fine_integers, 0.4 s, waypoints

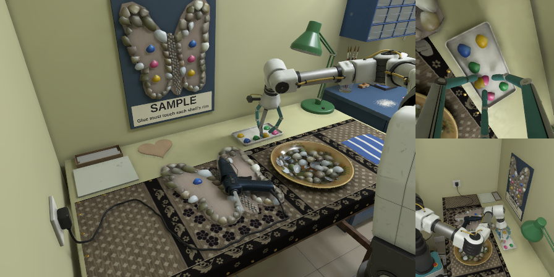R 623 -363 29, 17 -15 -97, 29 -94 19, 39, tips 0 -26 200, 23 13 199, -23 13 200. Base. Camera 0 552 645, 62 -58 -52, -68 -73 0
62341,-36283,2903,29227,4627,2120,3921,0,-2601,19952,2252,1313,19921,-2254,1283,19974,0,0,0

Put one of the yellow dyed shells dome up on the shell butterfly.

62338,-36291,1913,29202,4486,2083,3912,0,-2607,19949,2268,1309,19915,-2189,1233,19973,3,8,-1
